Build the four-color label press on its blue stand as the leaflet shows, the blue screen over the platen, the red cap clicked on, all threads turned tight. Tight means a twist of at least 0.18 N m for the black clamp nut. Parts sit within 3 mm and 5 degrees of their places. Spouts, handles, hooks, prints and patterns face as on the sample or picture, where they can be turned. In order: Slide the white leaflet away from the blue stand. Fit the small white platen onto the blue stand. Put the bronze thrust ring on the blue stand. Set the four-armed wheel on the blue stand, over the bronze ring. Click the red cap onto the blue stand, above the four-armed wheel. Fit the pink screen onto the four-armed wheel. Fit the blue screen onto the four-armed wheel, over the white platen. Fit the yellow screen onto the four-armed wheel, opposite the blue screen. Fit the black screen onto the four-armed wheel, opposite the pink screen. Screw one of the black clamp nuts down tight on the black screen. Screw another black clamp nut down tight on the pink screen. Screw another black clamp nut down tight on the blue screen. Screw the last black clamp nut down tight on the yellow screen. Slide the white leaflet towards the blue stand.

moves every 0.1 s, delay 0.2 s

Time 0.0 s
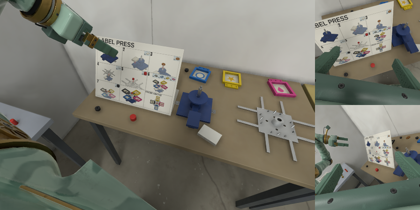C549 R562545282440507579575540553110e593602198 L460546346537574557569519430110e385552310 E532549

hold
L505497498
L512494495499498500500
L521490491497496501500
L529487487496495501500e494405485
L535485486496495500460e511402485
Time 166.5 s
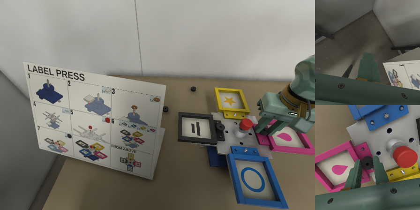C549 R577595306499600499406500534024e629542256 L371579294472591532575500566000e363559214 E504549

R501502500500555500500
R501502500500556500500
R501501500500556500500
R501501500499557500500
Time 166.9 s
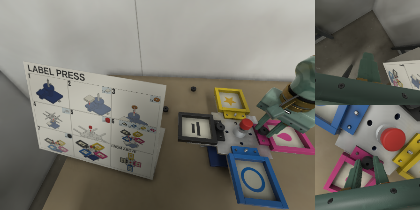C549 R577595306499600499445500584024e629544255 L371579294472591532575500566000e363559214 E504549

R501501500499557500500
R501501500499557499500
R501501499499557499500
R501501499499557500500
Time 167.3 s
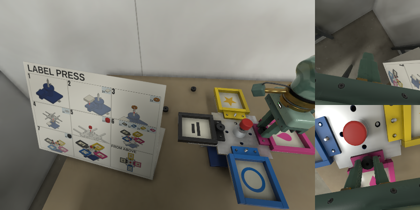C549 R577595306498600500525501597024e629546255 L371579294472591532575500566000e363559214 E504549

R501501499499556500500
R500501499499557500500
R500501499499556500500
R500501499499556500500
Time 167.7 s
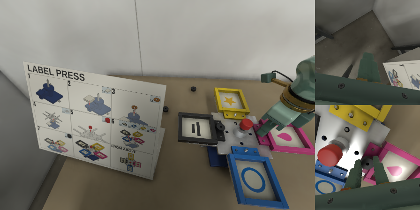C549 R578595306499600500589501546024e628549255 L371579294472591532575500566000e363559214 E504549

R500501499499556501500
R500501499499557501500
R500501499499557501500
R500501500499557500500
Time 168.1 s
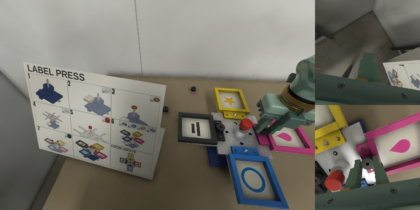C549 R578595306499600500594501465024e628553255 L371579294472591532575500566000e363559214 E504549

R500501500499556500500
R500501500500556500500e499507499
R500501500500557500500e500501499
R500501500499556500500e501498500
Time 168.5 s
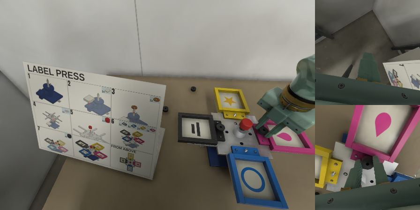C549 R577595306499600499537500407024e626557256 L371579294472591532575500566000e363559214 E504549

R500501500499557500500
R500501500500555500500e500502499
R500501500499545500500
R500501500499534500500
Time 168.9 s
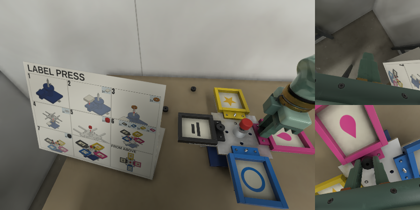C549 R578595306499600500455499411024e626557256 L371579294472591532575500566000e363559214 E504549

R500501500500526500500
R500501500500520500500
R500501500500512501500
hold
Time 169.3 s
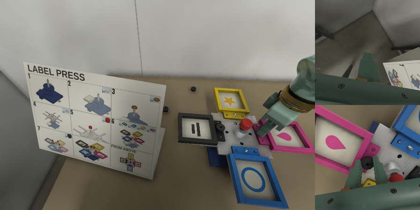C549 R578595306499600500415499448023e626559256 L371579294472591532575500566000e363559214 E504549

hold
R500499500499491500512
R500498500500481500500
R500498500500465500500
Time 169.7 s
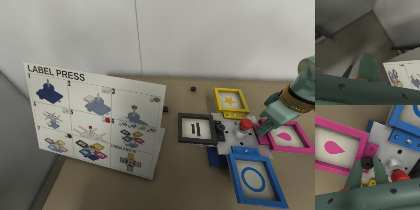C549 R578595306499600500410499457023e626560256 L371579294472591532575500566000e363559214 E504549

R500498499500451500500
R500499499500445501500
R500499500500445501500
R500499500500444500500
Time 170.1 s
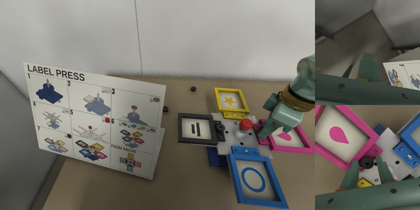C549 R577594306499600499441499420035e627556256 L371579294472591532575500566000e363559214 E504549

R500500500501444500500
R500500500501445501500
R500499500501444500500
R500499499500444500500
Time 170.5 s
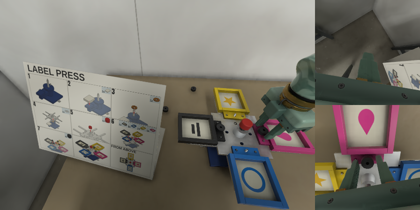C549 R577594306499600499519499402035e628552255 L371579294472591532575500566000e363559214 E504549

R500500499500444500500
R500500500501444500500
R500500499500444501500
R500499500500445501500
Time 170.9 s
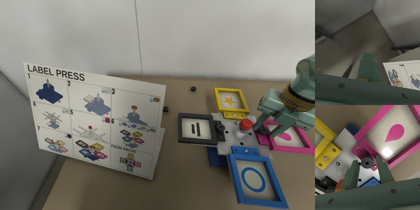C549 R577594306499600499586500449035e628548255 L371579294472591532575500566000e363559214 E504549

R500499500501445500500
R500500500501444500500
R500500499500444500500
R501499500500444500500
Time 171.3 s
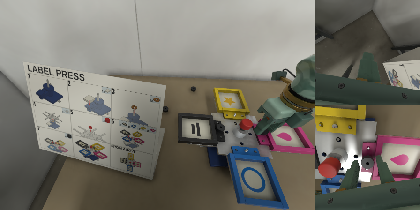C549 R577594306499600499596501529035e629545255 L371579294472591532575500566000e363559214 E504549

R501499500500444501500
R500500499500444501500
R500500499501444500500
R500500500501444500500
